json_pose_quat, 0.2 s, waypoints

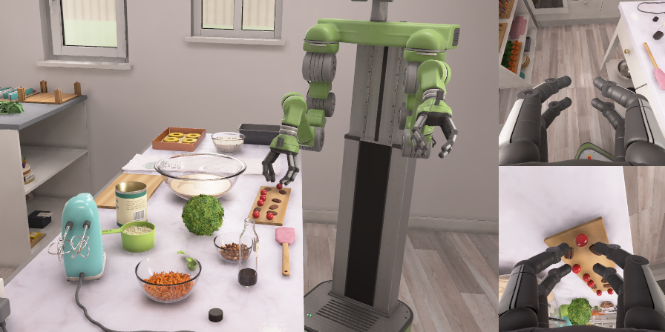R 482 -103 958, 37 4 -93, -10 99 0, 34, tips 18 -25 146, 18 25 147, -18 25 147, -18 -25 147. L 475 386 1155, 64 30 -71, 43 -90 0, 31, tips 18 24 147, 18 -23 147, -18 -24 147, -18 23 147. Base. Camera 1854 785 1519, -77 -56 -30, -60 80 3
{"right": {"position": [0.482, -0.103, 0.958], "rotation": [0.189, -0.051, 0.981, 0.010], "gripper": 0.034, "thumb": [0.018, -0.025, 0.146], "index": [0.018, 0.025, 0.147], "middle": [-0.018, 0.025, 0.147], "ring": [-0.018, -0.025, 0.147]}, "left": {"position": [0.475, 0.386, 1.155], "rotation": [0.085, -0.902, -0.202, -0.372], "gripper": 0.031, "thumb": [0.018, 0.024, 0.147], "index": [0.018, -0.023, 0.147], "middle": [-0.018, -0.024, 0.147], "ring": [-0.018, 0.023, 0.147]}, "base": [0.000, 0.000, 0.000]}

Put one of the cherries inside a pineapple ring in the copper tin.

{"right": {"position": [0.482, -0.102, 0.946], "rotation": [0.189, -0.048, 0.981, 0.010]}, "left": {"position": [0.475, 0.386, 1.156], "ring": [-0.018, 0.024, 0.147]}}
